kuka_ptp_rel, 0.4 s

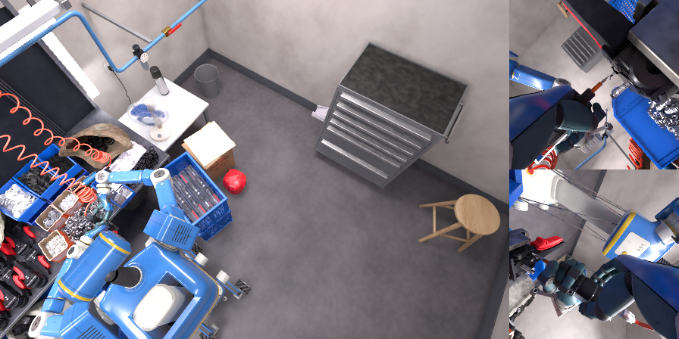R joints 55 41 -55 72 -33 91 3, 515 -19 182, 0 98 -22, -100 0 0, 37, tips 15 21 124, 21 73 126, 4 72 125. L joints 42 45 -65 96 -6 23 -27, 558 -51 126, 75 -66 -4, 66 75 0, 0, tips 36 -64 102, 20 -36 70, 5 -34 69. Torso joints 561. Base. Camera -360 -236 1559, 25 -33 -91, -81 -59 -1

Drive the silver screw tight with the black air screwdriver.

R: GRIP(22.1)
R: SET_thumb({thumb_x 0.0, thumb_y -1.1, thumb_z 0.0})
R: SET_middle({middle_x -0.2, middle_y 1.4, middle_z 0.3})
